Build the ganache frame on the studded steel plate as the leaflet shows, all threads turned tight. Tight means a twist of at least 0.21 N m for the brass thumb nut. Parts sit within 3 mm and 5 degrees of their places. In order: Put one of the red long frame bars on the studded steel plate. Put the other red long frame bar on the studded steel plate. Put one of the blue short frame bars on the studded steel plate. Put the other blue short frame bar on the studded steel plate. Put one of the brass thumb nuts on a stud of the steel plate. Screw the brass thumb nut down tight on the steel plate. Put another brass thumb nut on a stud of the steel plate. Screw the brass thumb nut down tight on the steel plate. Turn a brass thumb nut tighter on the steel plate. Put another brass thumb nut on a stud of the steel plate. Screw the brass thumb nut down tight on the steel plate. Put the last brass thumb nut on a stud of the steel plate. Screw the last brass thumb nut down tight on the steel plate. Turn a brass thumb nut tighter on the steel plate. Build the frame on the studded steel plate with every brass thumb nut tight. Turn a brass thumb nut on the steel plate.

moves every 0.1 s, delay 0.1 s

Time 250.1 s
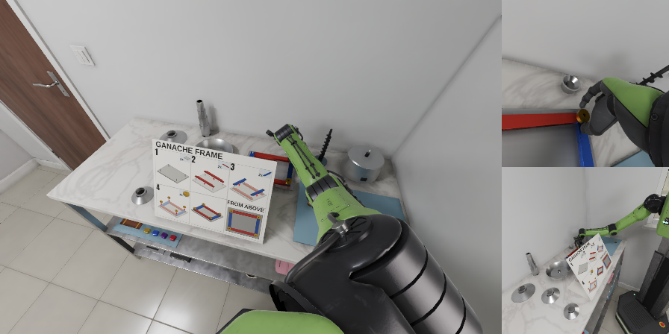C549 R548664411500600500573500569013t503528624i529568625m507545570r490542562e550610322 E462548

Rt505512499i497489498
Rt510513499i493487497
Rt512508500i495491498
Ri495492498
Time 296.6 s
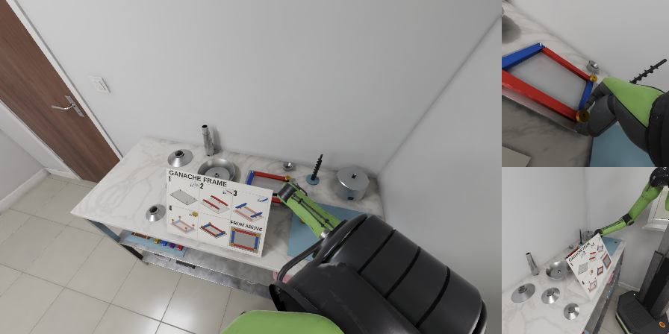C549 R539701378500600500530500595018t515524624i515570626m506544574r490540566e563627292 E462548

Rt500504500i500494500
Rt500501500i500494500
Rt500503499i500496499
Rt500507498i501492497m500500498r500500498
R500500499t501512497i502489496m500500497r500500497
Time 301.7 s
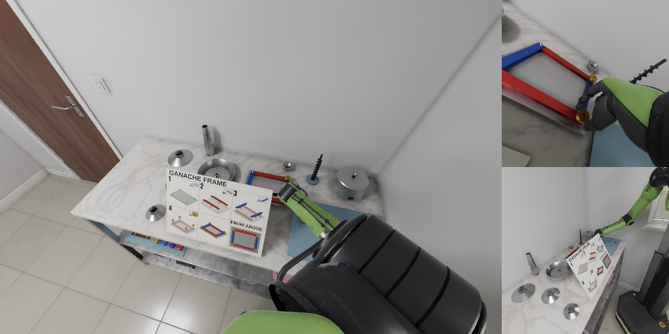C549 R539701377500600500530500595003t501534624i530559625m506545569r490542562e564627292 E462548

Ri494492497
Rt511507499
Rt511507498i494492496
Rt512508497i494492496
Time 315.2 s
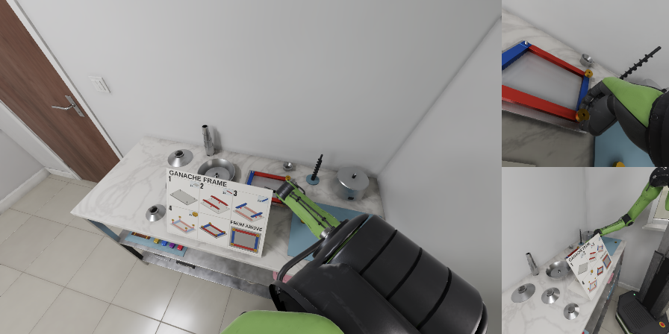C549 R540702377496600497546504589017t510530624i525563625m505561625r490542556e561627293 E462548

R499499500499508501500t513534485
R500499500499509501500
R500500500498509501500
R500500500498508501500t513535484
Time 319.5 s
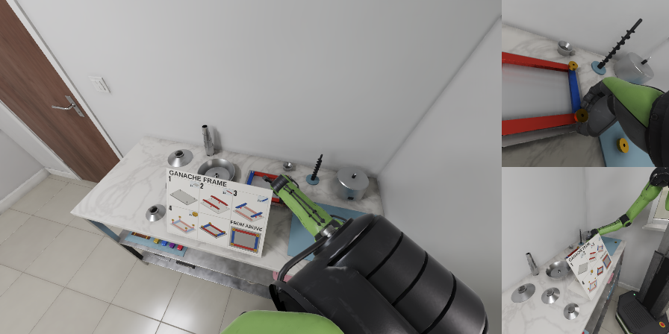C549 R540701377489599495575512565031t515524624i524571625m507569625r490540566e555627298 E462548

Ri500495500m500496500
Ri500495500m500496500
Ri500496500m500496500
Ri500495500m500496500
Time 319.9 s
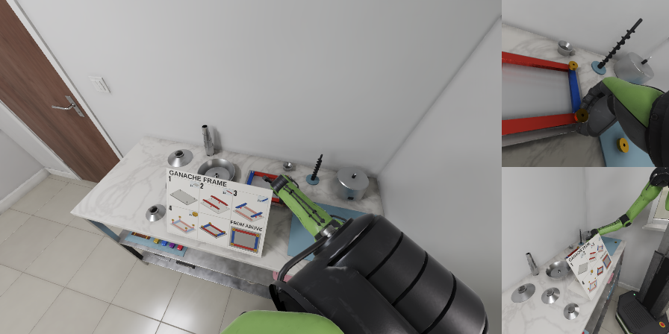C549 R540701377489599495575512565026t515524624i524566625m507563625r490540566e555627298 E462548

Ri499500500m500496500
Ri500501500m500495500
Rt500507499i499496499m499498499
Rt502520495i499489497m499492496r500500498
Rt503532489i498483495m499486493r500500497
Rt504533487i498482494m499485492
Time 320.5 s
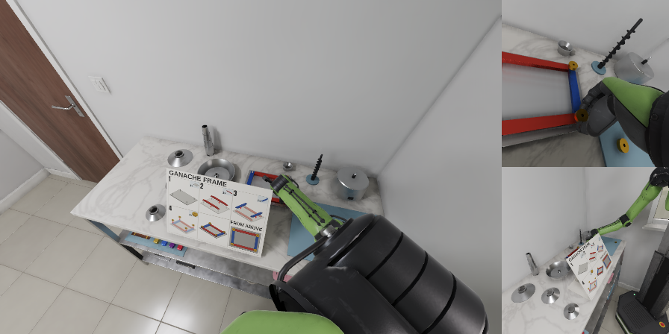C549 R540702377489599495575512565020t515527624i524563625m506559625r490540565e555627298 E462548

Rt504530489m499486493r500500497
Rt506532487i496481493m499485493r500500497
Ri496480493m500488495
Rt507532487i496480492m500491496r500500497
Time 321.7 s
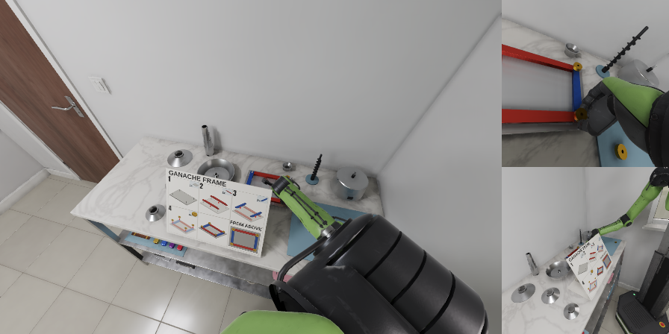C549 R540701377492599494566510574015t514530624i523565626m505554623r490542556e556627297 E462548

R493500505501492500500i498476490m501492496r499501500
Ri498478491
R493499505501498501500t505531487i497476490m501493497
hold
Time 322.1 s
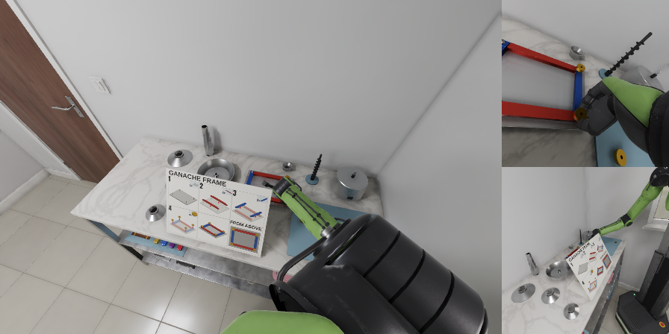C549 R540702378493600494560509579015t515529624i524564626m506554623r489543556e557627296 E462548

hold
R498500501500500500500
hold
hold
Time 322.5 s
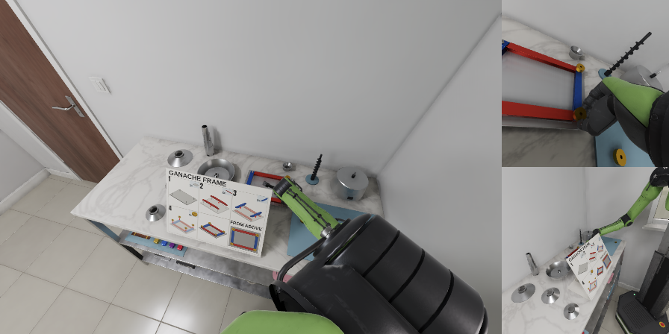C549 R541702377494600495560508579013t515530623i520564625m506553623r489543556e558627296 E462548

Ri500477491m499496498
R500500500500500500500
hold
hold
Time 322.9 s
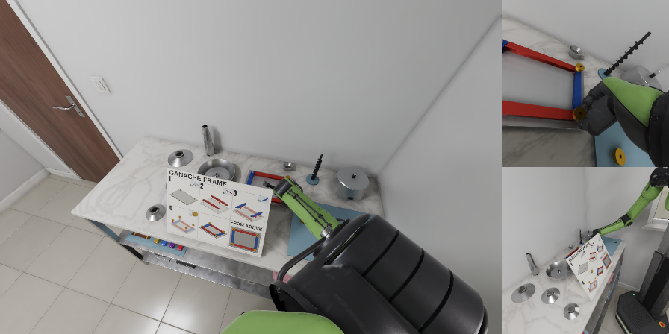C549 R541702376494600495561508579011t515531623i523564626m505551622r489543556e559627295 E462548

Rt505529487i497476490m501500500
R500500500
hold
hold
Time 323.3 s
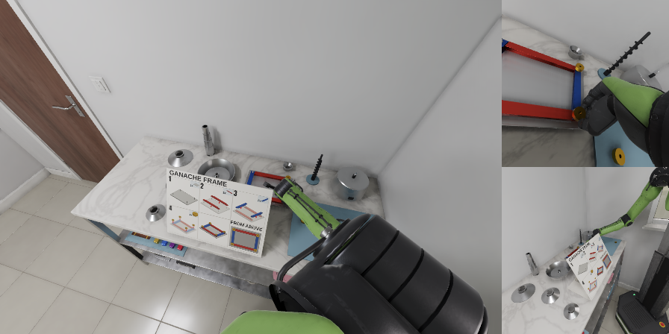C549 R542702376494600495561508579008t512534622i522564625m506551622r489543556e559627295 E462548

Rt507524490i499479493m499490495
Rt505515494m498486493
R491498500t502511495
Rt502513492i498487495m496484492
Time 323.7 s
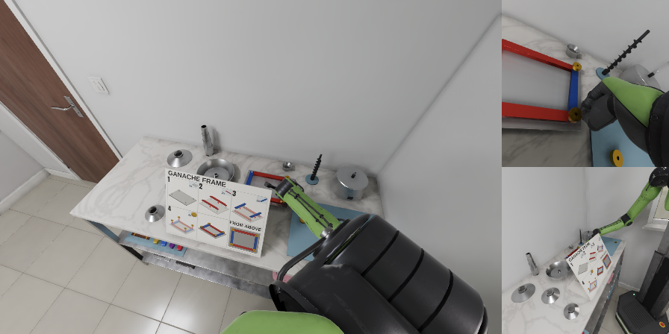C549 R542702376495600494561508579000t517549618i522553623m509554624r489543556e559627295 E462548

Ri498487495
Rt501512492i499488496m497485493
Rt500504496i500494498m499495497r501499501
Rt498486503i501507501m501512503r501499505
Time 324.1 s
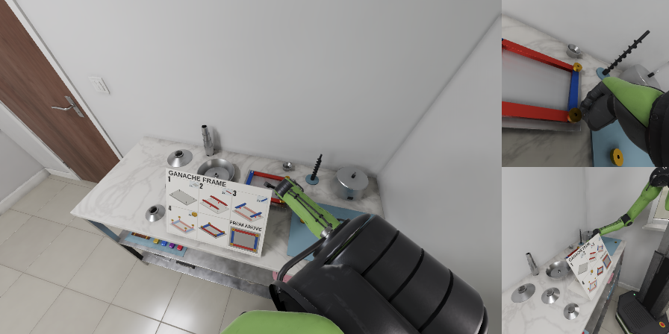C549 R542702376495600494561508579000t517551617i524554625m505545621r489543556e559627295 E462548

Rt497471506i501517502m501521504r501497509
Rt497470506i502518502m500525505r500498508
R494499500t498466508i500516501m501519504r500499505
Rt503470507i499507500m500510501r500500502
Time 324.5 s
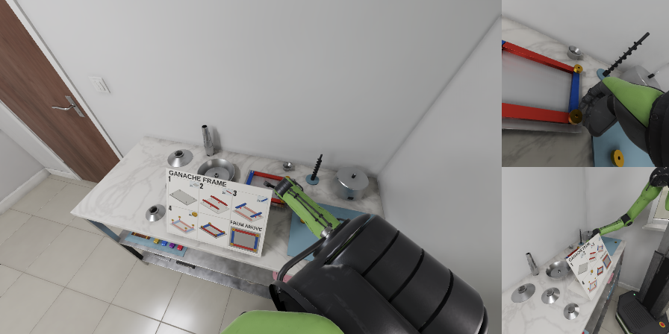C549 R541701377494600495561508579017t511536618i526570627m505566625r490540565e559627295 E462548

R500501500t505482503i499502499r500500501
Rt501499501i499499499
Rt500506500
Rt499508500i499499499
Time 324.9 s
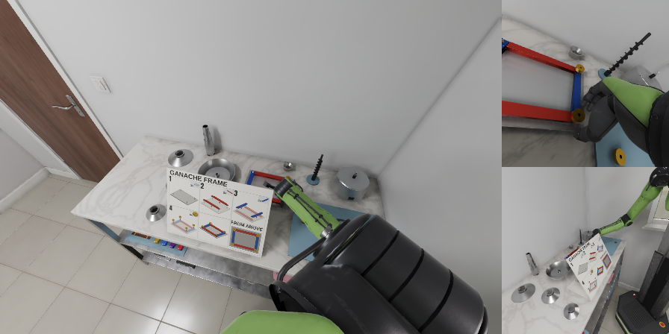C549 R542701376494600495561508579043t515514624i524573626m506572625r490540566e560627295 E462548

hold
hold
Ri500500501
Rt500501501m501499500
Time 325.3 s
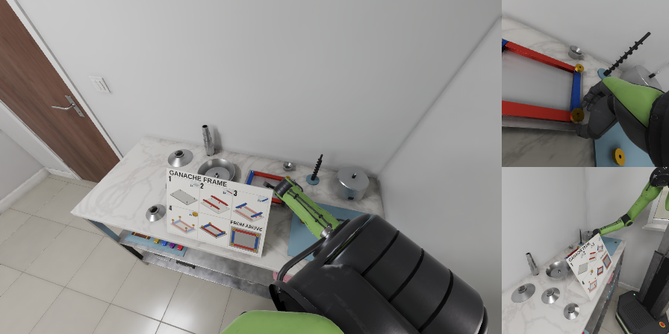C549 R542701376494600495561508579037t515521624i523572625m506572625r490540566e560627295 E462548

hold
Ri500499500
hold
R499500500
hold
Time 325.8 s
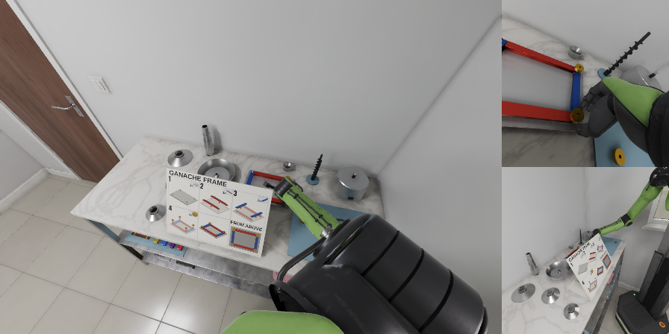C549 R542701376494600495561508579035t515521625i523572626m507572625r490540566e559627295 E462548

hold
R493499501501494501500
R486499503502488500500
R487499503502486500500
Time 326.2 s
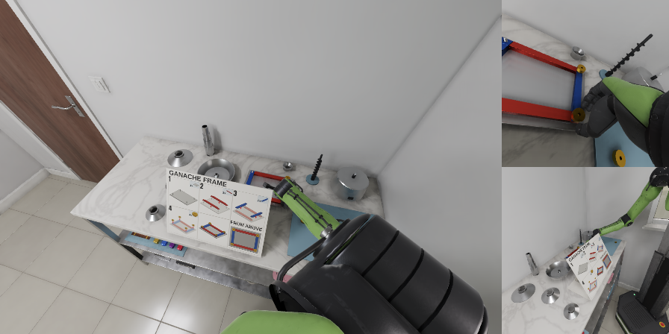C549 R540702376495600495556507582036t515521625i522573626m507572625r490540566e559627295 E462548

R488499504503486500500
R488499504504485499500i503496499
R487499504504485499500
R487498504504484499500i504496499
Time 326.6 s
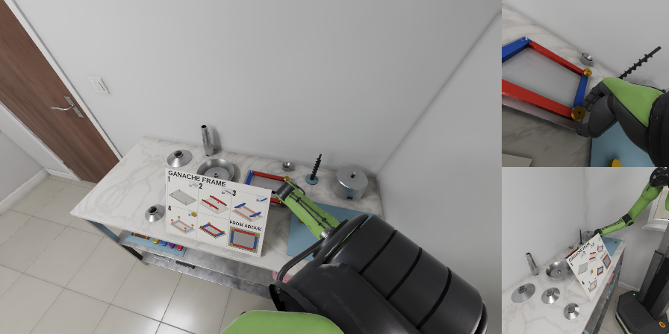C549 R539702376499600496540504592036t515521625i520574626m507572625r490540566e561627293 E462548

R487498503505484499500i505496499
R487498503504489500500
R497501499i501500500
R502501499i500502501
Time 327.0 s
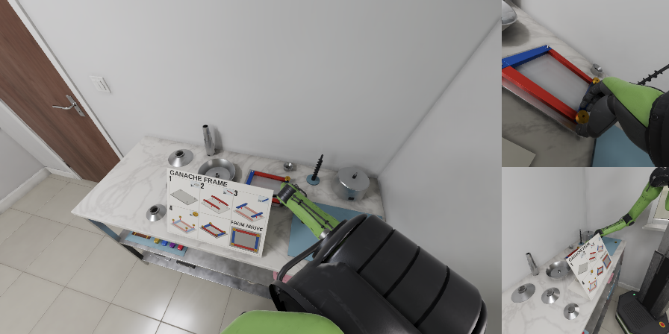C549 R538701377501600501524499597034t515521625i525570625m507571625r490540566e564627291 E462548

Ri499502501
R502501499
R501501498
R501501498
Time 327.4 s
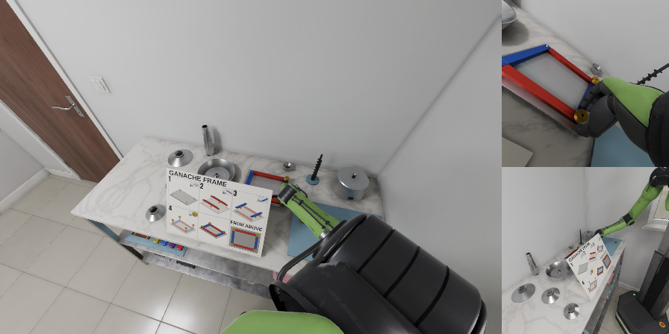C549 R538701377500600501524499597035t515521625i524572626m507571625r490540566e563627291 E462548

hold
hold
hold
hold
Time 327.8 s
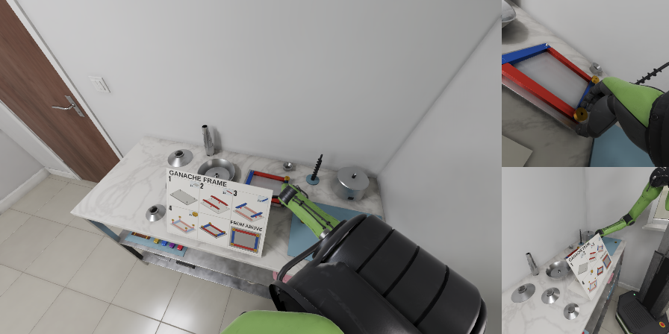C549 R538702377501600501524499597035t515521625i524572626m507571625r490540566e564627290 E462548

hold
Rt500505500i500495500m500496500
Rt500506500m500495500
Ri500494500m500495500
Rt500505500i500494500m500495500
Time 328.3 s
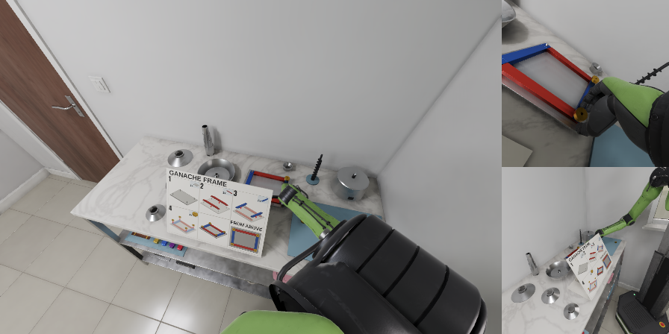C549 R538702377501600501524499597029t515525625i524569626m507569625r490540566e564627290 E462548

Rt500505500i500494500m500495500
Rt501500500i500499500m500495500
Rm500495500
Rm500495500
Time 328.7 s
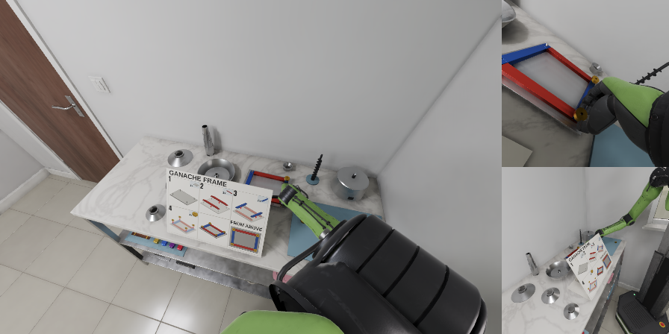C549 R538702377501600501524499597022t514527625i524565626m507563625r490540566e564627291 E462548

Rm500494500
Rt500501500m500494500
Rt501513497i499492498m499495497r500500499
R499500499t502525492i498486496m499491494r500500497
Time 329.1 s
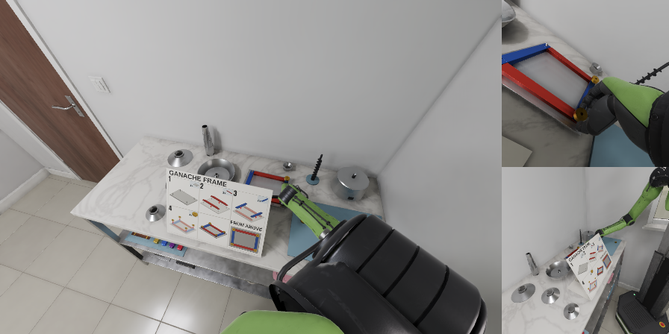C549 R538702377501600501524499597020t515526625i524566626m507558627r490540566e564627290 E462548

Rt504535485i497481493m498486491
Rt503527490i498485495m499489494r500500497
Rt503523492m500493497r500500497
Rt504526490i497482494
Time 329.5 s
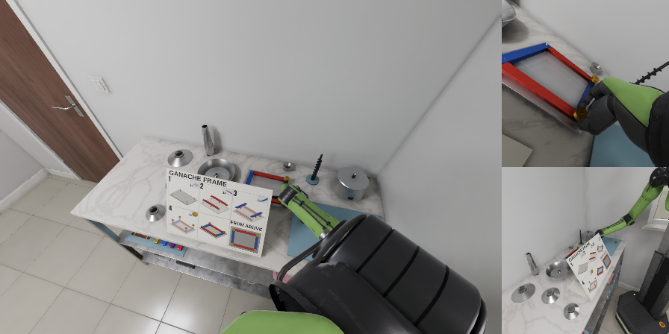C549 R538702377501600501524499597013t514531624i524566626m505552622r490540562e564627290 E462548

Rt504529488i496480493m500495498r500500497
Rt504533486i496479492m500494497r500501497
Ri497478492
R498499501500499500500r500501498
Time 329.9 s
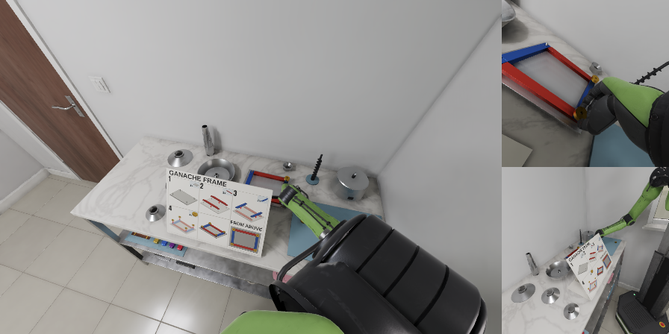C549 R539702377501600501524499597013t515531624i523566626m505552623r490541559e564627290 E462548

R497499501501495499500r500501498
R496498501503490498500
R495498500503488498500t510530487i495474490m500492497r500501499
R495498500503489498500
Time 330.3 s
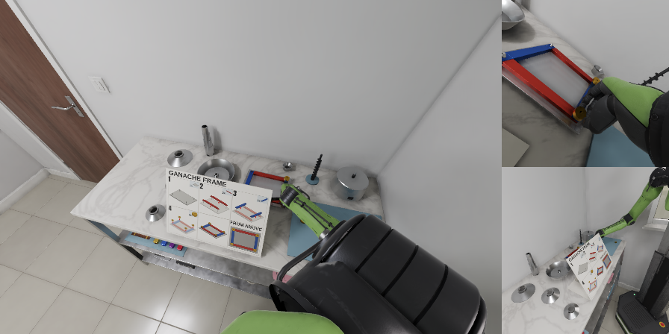C549 R539702377503600503515496599000t508542620i525564626m506549621r490542556e565626289 E462548

R494498499503489498500t511523489i496478493m499490495r500501499
R493498498504488498500t510523489i498480493m498488494
R493498497504487497500t509524488i498481493m498487493
R494499496504488497500i498482493m497485492
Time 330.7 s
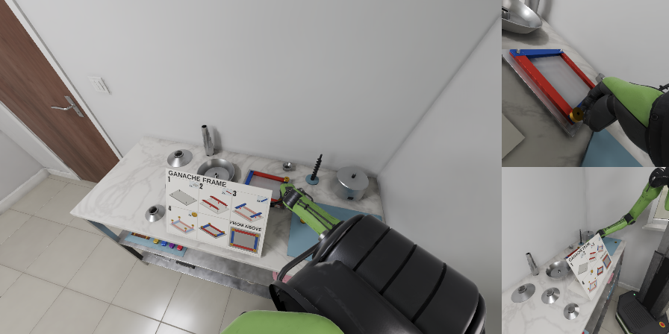C549 R538701377505599509498491600000t512546620i523557625m508553625r490543556e567626288 E462548

R496500495502492498500t506521489
R497499496501497500500m499483490
Ri496486494m497482491
R499499495
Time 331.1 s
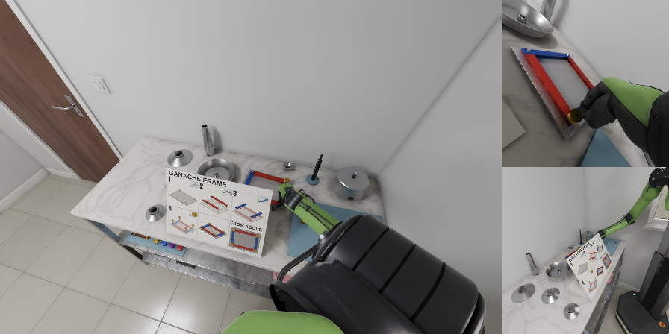C549 R538701377507599513489488599000t517553618i524553624m506547622r490543555e568625287 E462548

Rt502515492i496486494
R499500496499501500500t502516491i498484493
R499501497498505501500m499494497
R499502497497508502500
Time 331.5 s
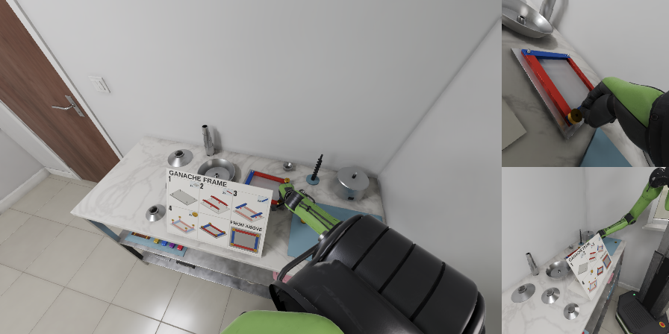C549 R538701377506599512491489599000t517553618i523555625m505541619r490543555e569625287 E462548

R499502497496510502500t502516491
R499502497496510502500
R500501498497510503500t502516491
R499501498497510503500i495483493
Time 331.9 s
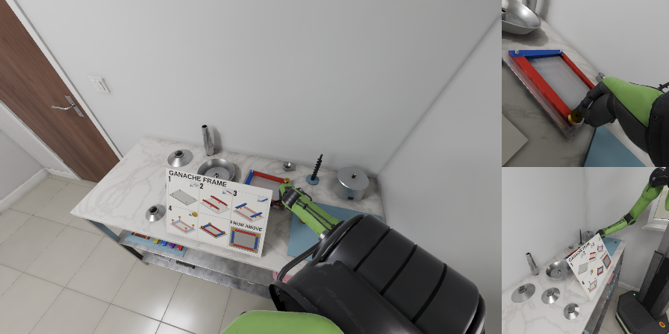C549 R538701377504600507505493600000t517554618i525555625m505540619r490543555e567626288 E462548

R499501498497510502500m499494497
R499501498497510502500
R500501498497509502500i497481492m500496498
R500501499497509502500t503517490
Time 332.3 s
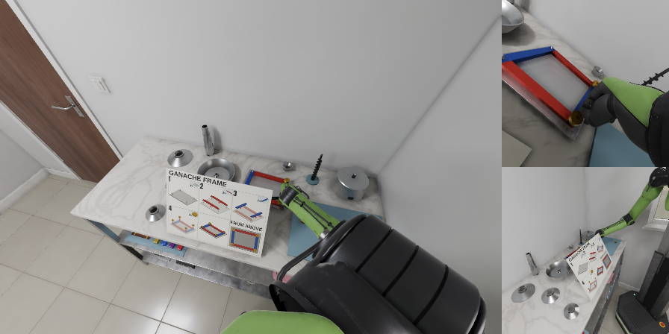C549 R538701377501600502520497598000t516553619i522556626m505539619r490543555e565626290 E462548

R500501499497510502500
R500501499497511502500
R501501499497510502500
R501501499498510501500
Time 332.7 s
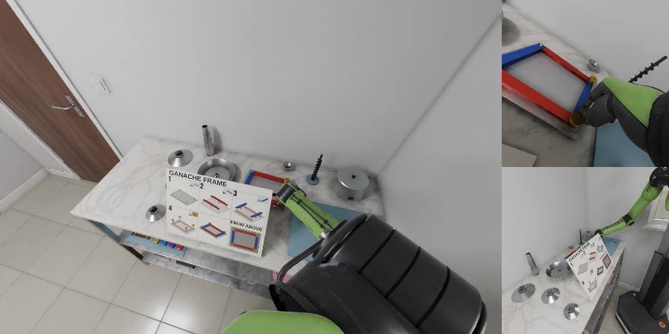C549 R538701377498600499534502594000t514553618i521555626m505539618r490543555e563627291 E462548

R501500499498509501500
R501500499498509501500
R501500500498510501500
R500500500498511502500
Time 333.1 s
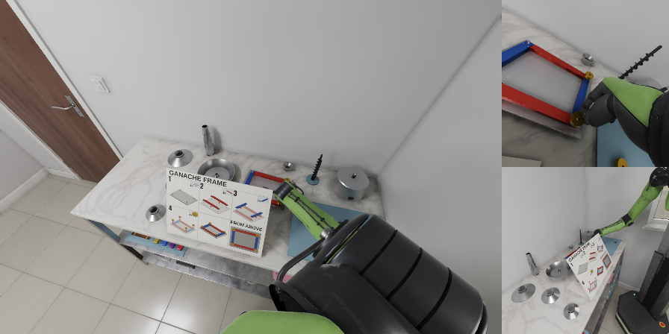C549 R538702377495600496547506588000t514553619i521555626m505539618r490543555e561627293 E462548

R500500500498510502500
R500499501499509501500t503511494i499485493m500500501
R500499501498511501500
R500500500498511501500t502505498i500488495m500503502
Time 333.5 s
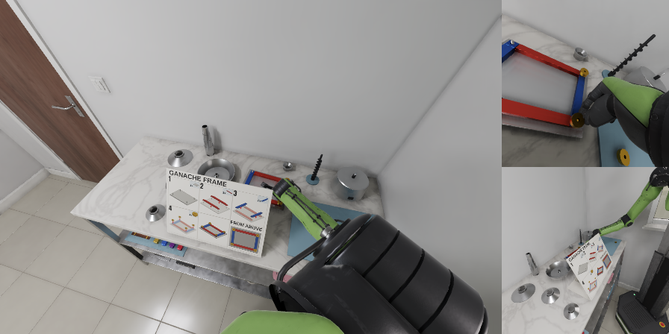C549 R538702377492600495560509580000t515553619i522554625m505539619r490543555e558627295 E462548

R499500500499507501500t502505498
Rt502509495i497487495m500501500
Rt503512493i496486494m500498499
Rt503515491i495485493m500496498
Rt503517490i495484492m499494497
